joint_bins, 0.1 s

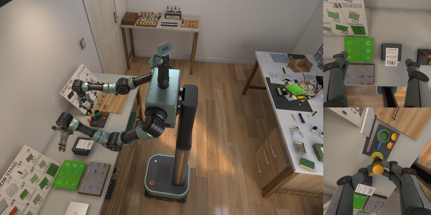R joints 63 -14 36 -7 -101 165, 666 -101 225, -4 -1 -100, -90 -43 4, 16, tips 0 -17 145, 12 16 147, -12 16 146. L joints 44 0 84 0 -110 90, 655 237 288, 30 0 -95, -1 -100 0, 126, tips 0 75 145, 12 -74 147, -12 -74 147. Torso joints 855. Base. Camera -50 827 1384, 9 -65 -75, -99 -14 0

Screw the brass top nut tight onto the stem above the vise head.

128 128 129 127 127 117 5 128 122 130 128 133 130 128 133 130 123 124 133 131 134 122 221 128 124 128 128 132 128 128 132 128 128 128 128 128
